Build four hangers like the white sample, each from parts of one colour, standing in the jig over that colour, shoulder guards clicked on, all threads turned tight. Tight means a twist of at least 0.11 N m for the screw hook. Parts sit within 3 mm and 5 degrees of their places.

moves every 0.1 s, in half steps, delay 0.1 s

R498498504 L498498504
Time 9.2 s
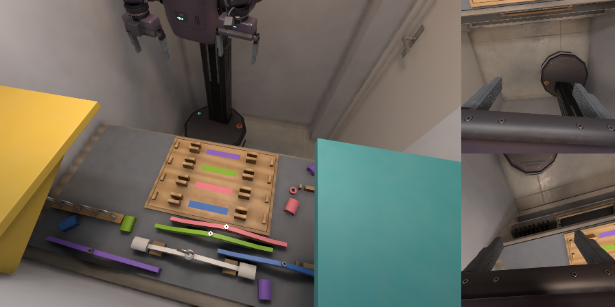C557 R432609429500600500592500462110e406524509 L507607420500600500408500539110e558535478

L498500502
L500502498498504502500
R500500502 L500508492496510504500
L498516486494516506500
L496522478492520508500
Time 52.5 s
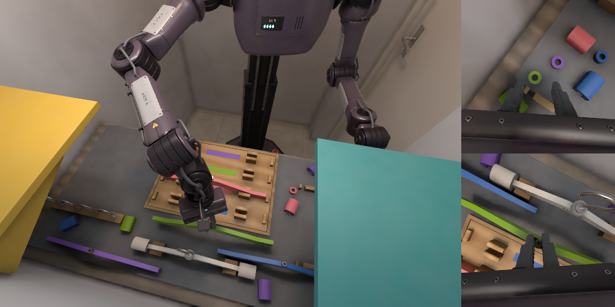C557 R487650291509595471405499468011e440579374 L611666315515587453405500469041e611631431

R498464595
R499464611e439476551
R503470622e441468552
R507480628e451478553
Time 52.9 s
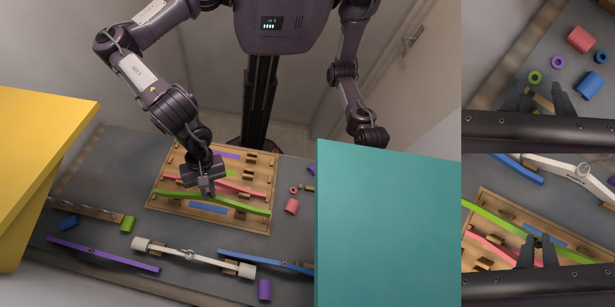C557 R486644311509595470405499468011e430576382 L610666315516587453405500469041e611631431

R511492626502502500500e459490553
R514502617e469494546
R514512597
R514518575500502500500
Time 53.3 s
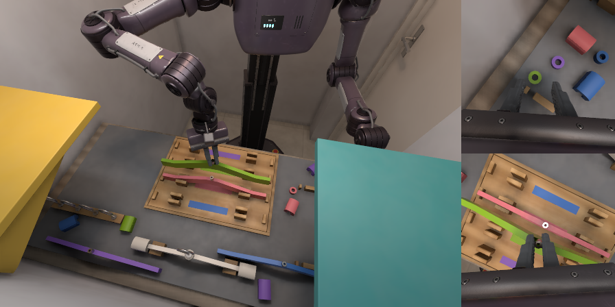C557 R489643340509595470405499469011e419572396 L610666315516587453405500469041e611631431

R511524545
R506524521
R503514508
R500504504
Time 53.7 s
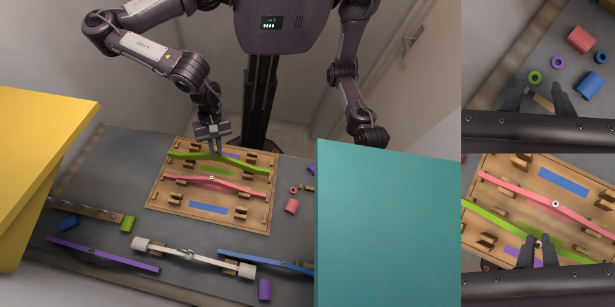C557 R490648346509595470405500470011e418574398 L610666315516587453405500469041e611631431

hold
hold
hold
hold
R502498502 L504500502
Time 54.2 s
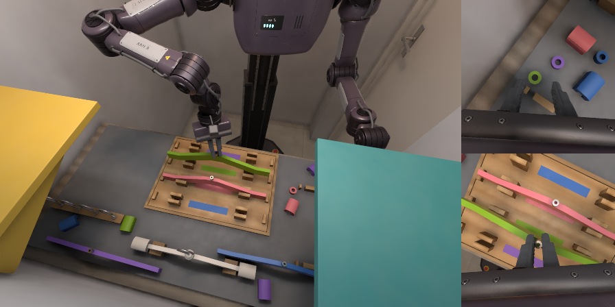C557 R490648346509595470405500470011e418574399 L610666315516587453405500469041e611631431

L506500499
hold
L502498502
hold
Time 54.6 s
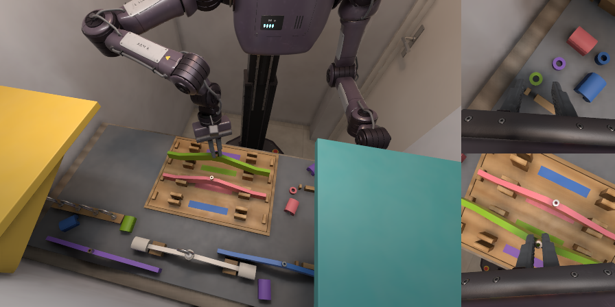C557 R490648346509595470405500470011e418574398 L611666315516587453405500469041e611631431

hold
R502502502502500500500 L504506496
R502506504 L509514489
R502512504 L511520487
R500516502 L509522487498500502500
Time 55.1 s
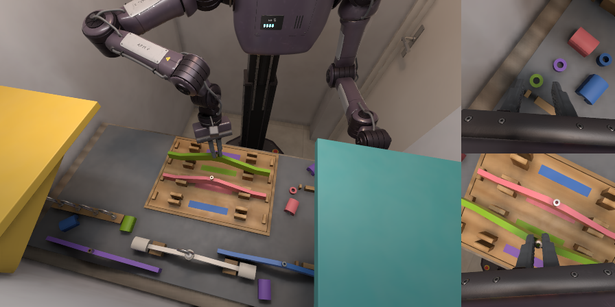C557 R491649346509595471405500470011e418574398 L612668313516587453405500469041e610631429

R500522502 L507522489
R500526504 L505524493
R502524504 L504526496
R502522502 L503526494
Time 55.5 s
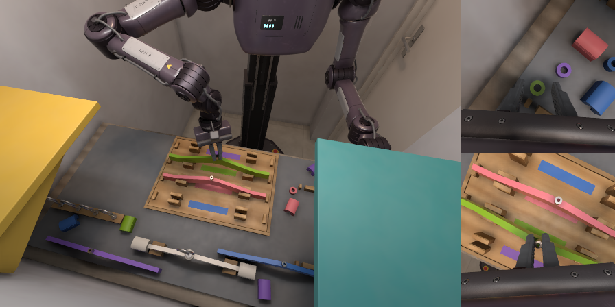C557 R490654346509595471405500470011e419576399 L614674311515587452405499469041e609631428

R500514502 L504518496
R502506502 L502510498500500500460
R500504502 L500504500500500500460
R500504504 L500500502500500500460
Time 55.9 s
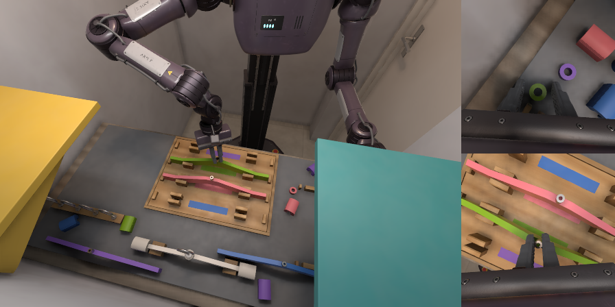C557 R491658346509595471405500470011e419577399 L614678309515587452405500469041e609631426

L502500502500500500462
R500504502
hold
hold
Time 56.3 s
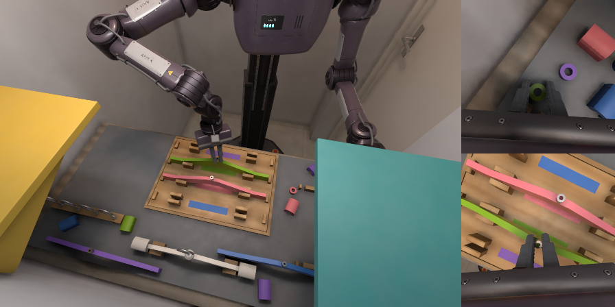C557 R491658346509595471405500470011e419577399 L614678309515587452405500469024e609631426

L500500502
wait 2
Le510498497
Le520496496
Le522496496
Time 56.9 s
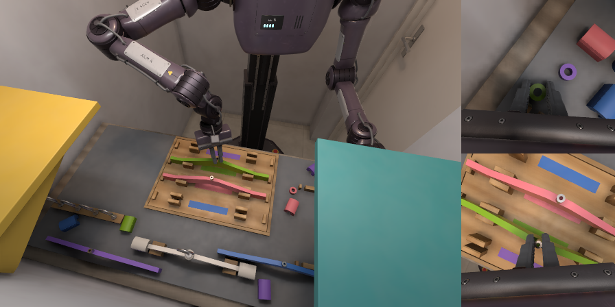C557 R491658346509595471405500470011e419577399 L614678309515587452405500469024e610630426

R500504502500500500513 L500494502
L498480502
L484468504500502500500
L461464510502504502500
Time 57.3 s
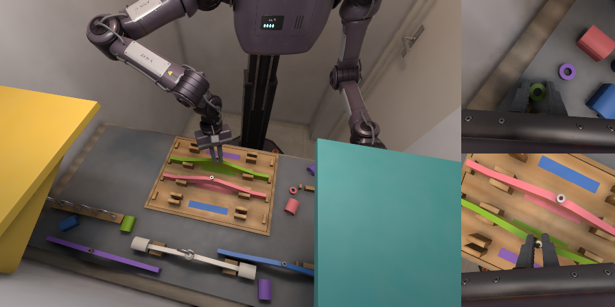C557 R491658346509595471405500470011e419577399 L614676309515587452405500469024e613630426

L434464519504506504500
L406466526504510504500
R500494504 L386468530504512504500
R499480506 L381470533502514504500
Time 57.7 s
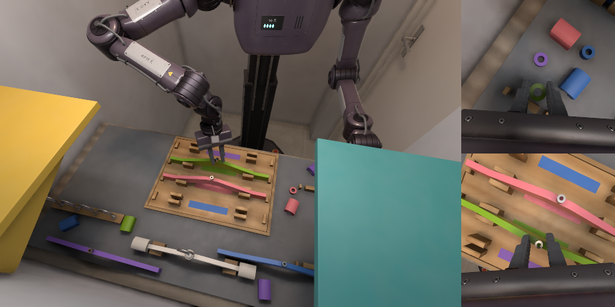C557 R491658346509595471405500470024e419577399 L599669313511588454403498474024e611630427

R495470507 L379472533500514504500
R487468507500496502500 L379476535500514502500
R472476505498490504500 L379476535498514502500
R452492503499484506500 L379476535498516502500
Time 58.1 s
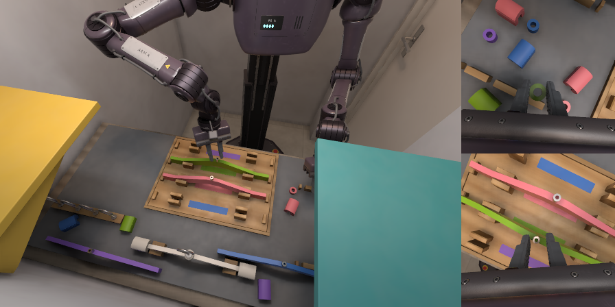C557 R489653347509595471405500468024e418575400 L572663320505589454401497484024e613630423

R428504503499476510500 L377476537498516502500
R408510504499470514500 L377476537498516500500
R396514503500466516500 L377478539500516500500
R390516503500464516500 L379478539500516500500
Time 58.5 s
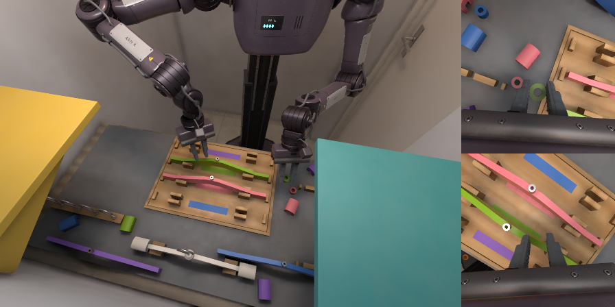C557 R470654347506596472414491450024e411566415 L541657329498588452400497498024e610627409

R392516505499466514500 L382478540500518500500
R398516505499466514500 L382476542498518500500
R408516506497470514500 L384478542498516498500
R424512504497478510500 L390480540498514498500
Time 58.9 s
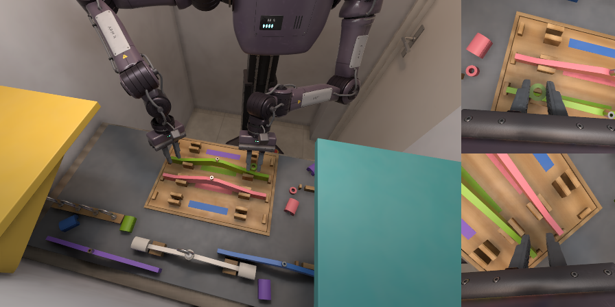C557 R446658347503596473432482429024e409559425 L514652337493588452401498511024e596624399

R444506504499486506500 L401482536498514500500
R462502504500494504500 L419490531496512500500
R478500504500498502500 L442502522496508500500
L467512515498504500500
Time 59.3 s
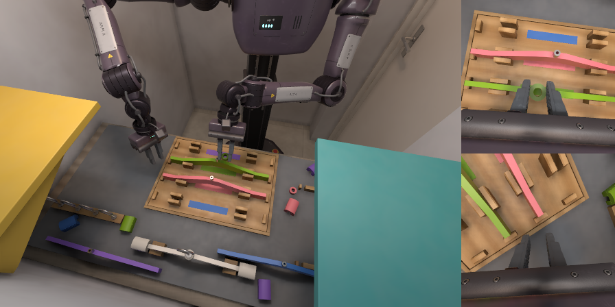C557 R434660348501596473439479424024e409556428 L493650344490586451402500520024e583620395

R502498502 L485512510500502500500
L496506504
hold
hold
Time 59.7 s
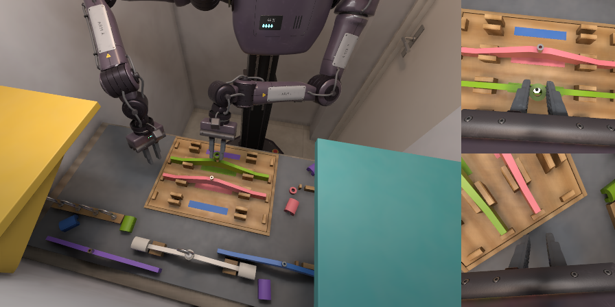C557 R434660348501596473439479423024e409556428 L489652346489586451402500521024e582620395

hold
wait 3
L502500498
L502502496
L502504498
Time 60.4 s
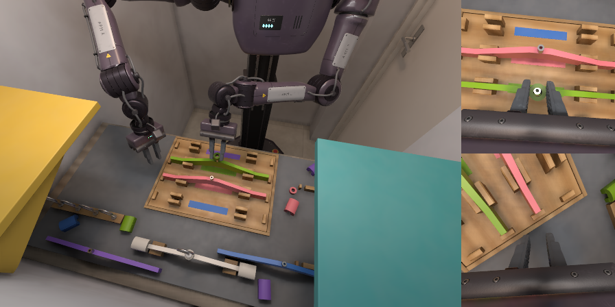C557 R434660348501596473439479424024e409556428 L489653345489586451402500521024e582620396

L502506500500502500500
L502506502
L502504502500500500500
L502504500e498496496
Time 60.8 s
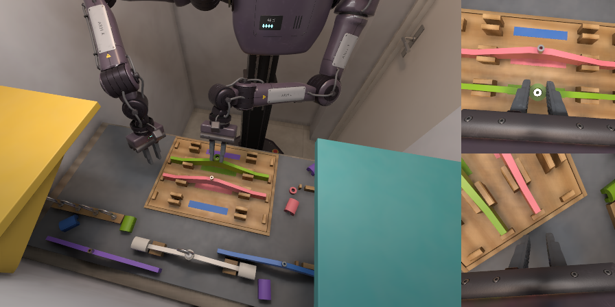C557 R434660348501596473439479423024e409556428 L489654345489587451402500522024e582620396

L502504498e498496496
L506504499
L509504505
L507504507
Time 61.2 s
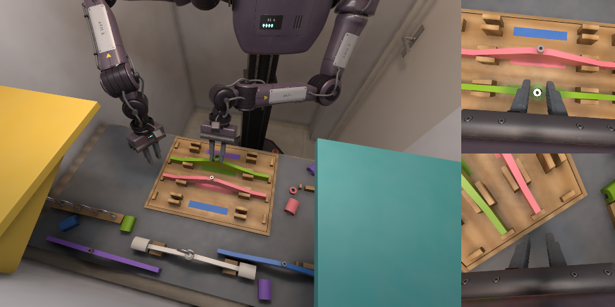C557 R434660348501596473439479423024e409556428 L489654344489587451402500522024e582620396

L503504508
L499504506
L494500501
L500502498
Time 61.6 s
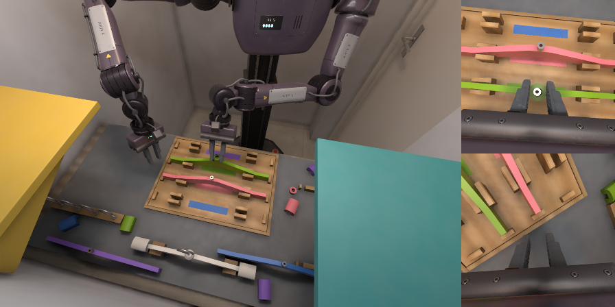C557 R434660348501596473439479423024e409556428 L489655345489587451402500521024e582620396

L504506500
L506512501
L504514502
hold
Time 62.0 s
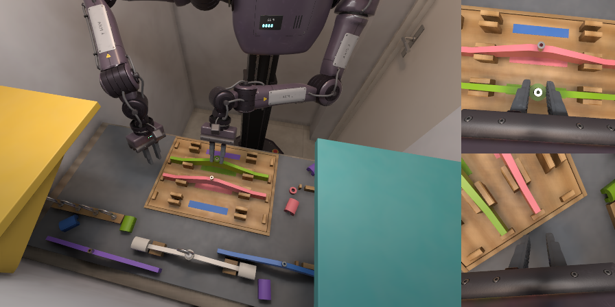C557 R434660348501596473439479424024e409556428 L489657345489587451402500521024e582620396

hold
L502502502
hold
L502502502500500500514
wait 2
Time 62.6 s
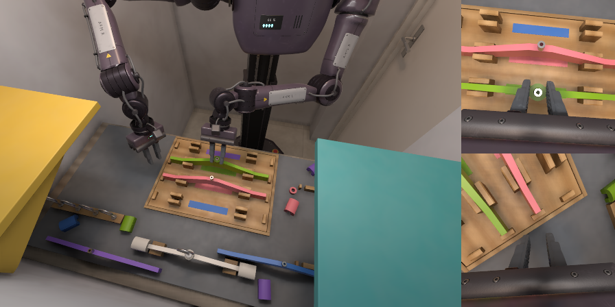C557 R434660348501596473439479423024e409556428 L489657345489587451402500522024e582620396

hold
hold
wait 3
R504498500 L506500501
R515496492500502500500 L507488505
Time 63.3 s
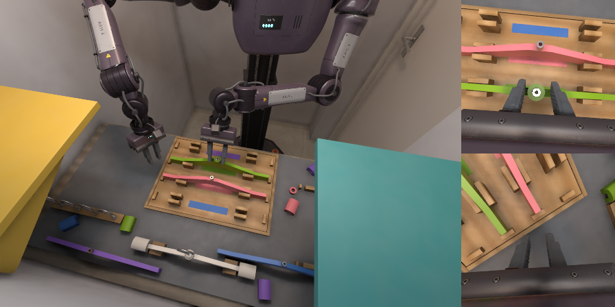C557 R434660348501596473439479423024e409556428 L489657345489586451402500522037e582620396

R532496481498504500500 L509472509502498500500
R552494462494510499500 L519468508505490508500
R569492449490516497500 L533474507508478515500
R586490437485522495500 L555484504515464525500
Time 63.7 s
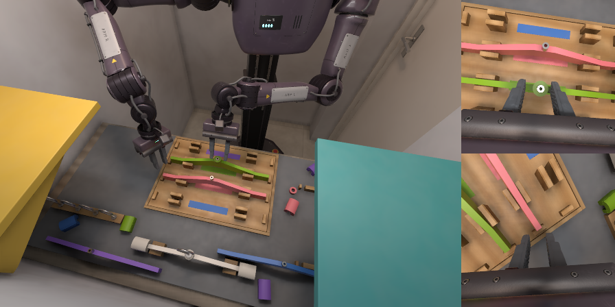C557 R442659341501595470435477428024e409560423 L492653346488587453401496516038e584621397

R595490430483524496500e521548427 L575494502519452530500
R599488425483526494500e528546419 L586500499524442534500
R599486425481528492500 L592502498526436534500
R599486427481528490500 L594504498527432529500
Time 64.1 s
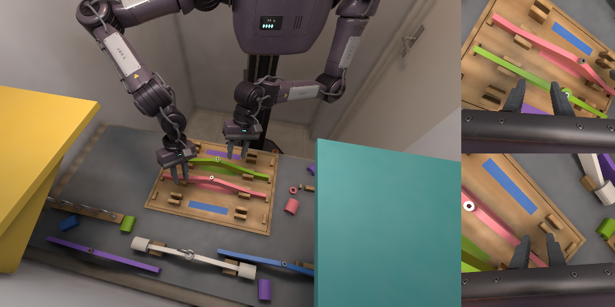C557 R466657323497590457419473448024e416573404 L512651345483592463410471468038e594629411

R599484427483526490504 L595502500525430528525e517514563
R599484429483526488500 L597502500523428524500e516510555
R601484429481528488500 L599502500522428520500
R601484429481528488500 L597502500518426518500
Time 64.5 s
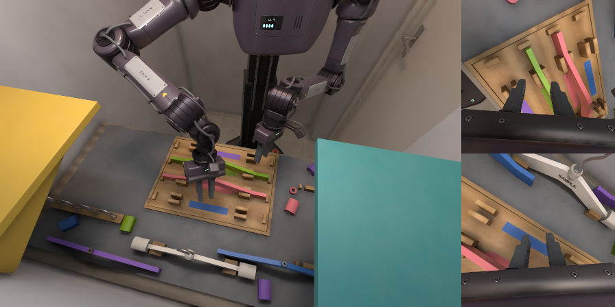C557 R485654308496585447409474467024e425580391 L530652345483594471442466426038e598631421

R601484429482526486500 L595504502514424519500
R602484433482526486500 L595506500510424517500
R600480435482528486500 L595510500508424517500
R600478435482528486500 L596512498506424517500
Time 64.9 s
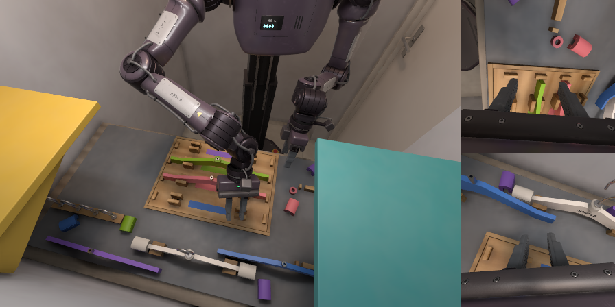C557 R510651290491577437402483493028e448590373 L554654345485595471506472404063e606631432

R600478435482526484500 L598512494506424516500
R594480440482524486500 L601512485513426511500
R585482447485522488500 L602510477519430508500
R567490453487518489500 L600508472527438505500
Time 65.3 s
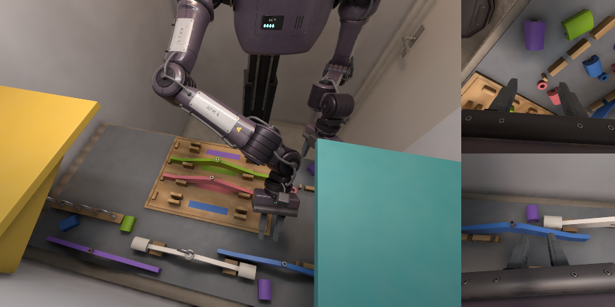C557 R529647278487571431401493512028e465591366 L574656342491596472554481418063e608631434

R548500463489514491500 L595506468532446501500
R527506473493508495500 L581508469532456497500
R510510485498504496500 L564510475528466495500
R500506496 L541514486518480496500
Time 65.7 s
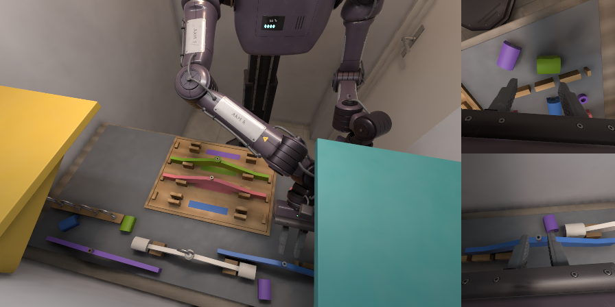C557 R540648269484567428402500522028e481589363 L595659334498600496584499445063e613628418

R496500502 L521516494510490497500
L506512499504496498500
hold
hold
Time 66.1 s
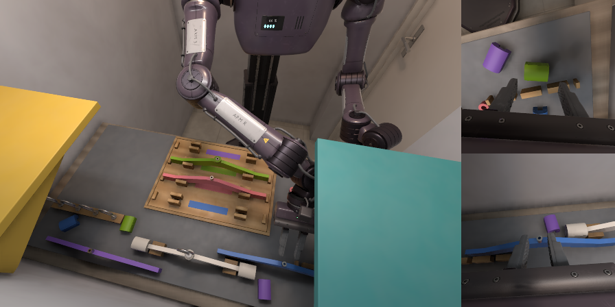C557 R539648269484567428402500522028e481589363 L598662333500600500586500449063e613628415

hold
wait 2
R496498504 L494498503
hold
hold
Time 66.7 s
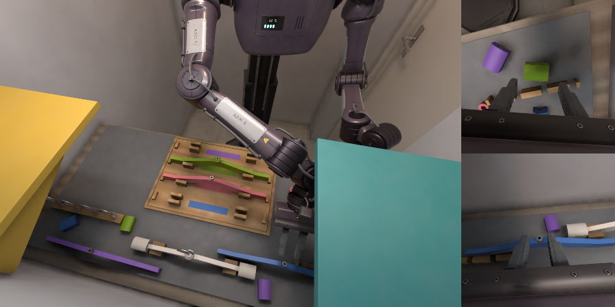C557 R539648269484567428402500522028e481589363 L598662333500600500586500449063e613628415

R496498502
hold
R498500502
R498504498498500500500 L498506504500498498500
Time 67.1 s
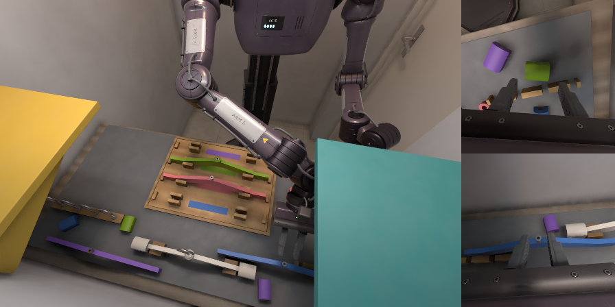C557 R539648269484567428402500522028e481589363 L598662333500600500586500449063e613628415

R497512494 L499516506500496498500
R495522488 L499528506
R495530486 L498536504500498500500
R494532484 L498540504
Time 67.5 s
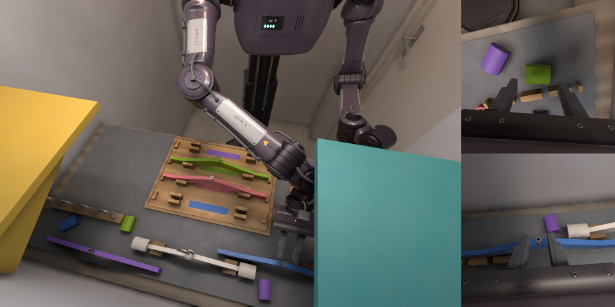C557 R538652268484567427402500522028e482589363 L598666333501600500587500451063e612628416

R495528486 L498536504
R495520492 L498526502
R498512498500498500472 L498516502498500500460
R498504500 L498506502500500500460
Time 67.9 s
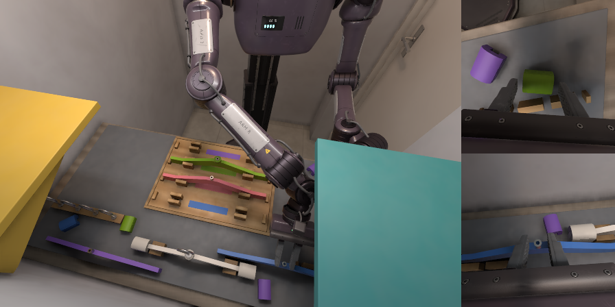C557 R538658264484567427402500522028e487590363 L598674334500600501587500451063e607630418

L498500502500500500460
hold
hold
L500498502500500500460
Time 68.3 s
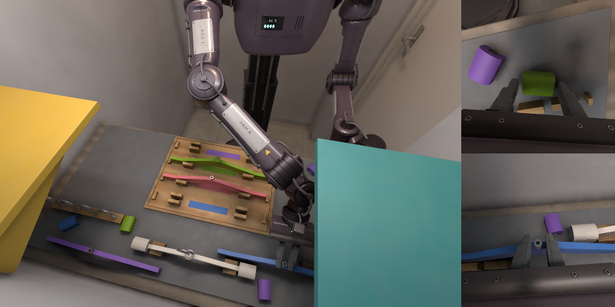C557 R538659264484567427402500521012e487590363 L598675334500600500587500451047e606630419

L500498502500500500490
L498498502500500500490
L498498502500500500490
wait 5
R498494504 L498494502
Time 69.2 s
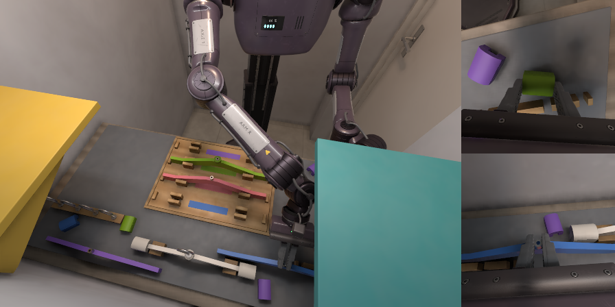C557 R538659264484567427402500521011e487590363 L598675334500600500587500451047e606630419

R496480504 L496482502
R495466507 L492468501
R487460511498502498500 L474462499496496500500
R476458519498502496500 L449462495494494503500
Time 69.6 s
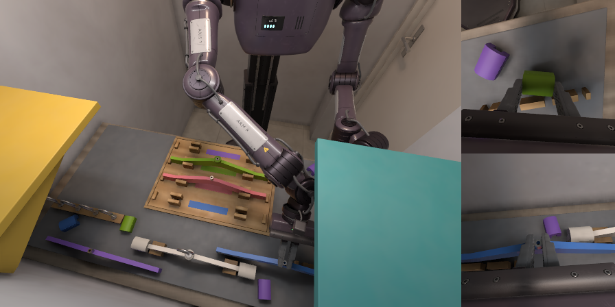C557 R537654264484567427402500521011e485589363 L596670333500600500588500452047e609629418

R457456531498500496500 L417462497494492503500
R438456543498500496500 L394464501492490503500
R420462559500498498500 L382466510490488503500
R407472572500496502500 L379468521488486503500
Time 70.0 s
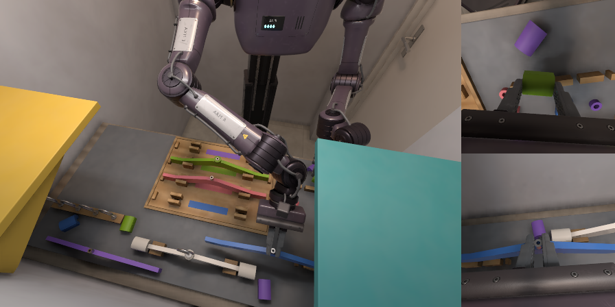C557 R527645272486566426402503521011e469589364 L577663333498600494591499458047e609628414

R402484579501496506500 L378480525488484503500
R400496583503496506500 L378490523490484503500
R400500583 L383496516500484502500
R402502583500500500500 L392498509512484501500
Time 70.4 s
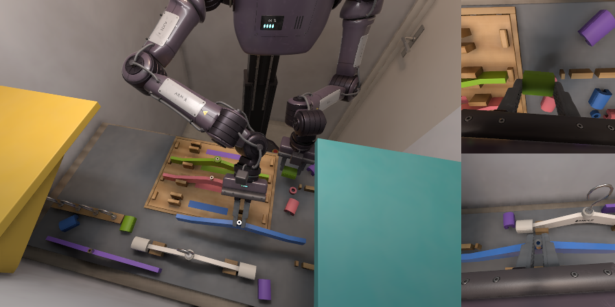C557 R505642289487566426402500518011e444589375 L550659337498599487595498469047e605627408

R410502578500502500500 L412502505516488498500
R421502571502504500500 L432508505516490498500
R444510558502504500500 L462514506512494499500
R462516542500504502500 L486516503506498499500
